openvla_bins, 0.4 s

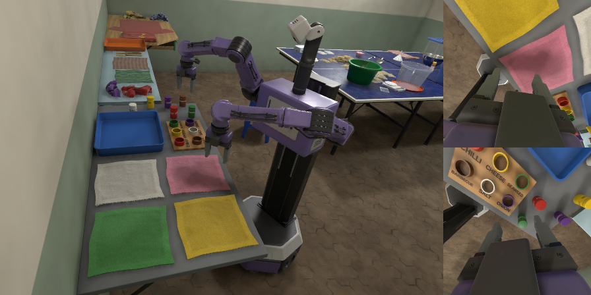R -197 -328 1524, -11 81 57, -90 -32 28, 70. L -21 37 1126, -11 82 57, -91 -31 28, 70. Base. Camera 1632, 11 -82 -57

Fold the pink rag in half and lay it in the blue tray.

129 147 112 130 116 120 190 124 130 128 129 115 121 190 128 128 128
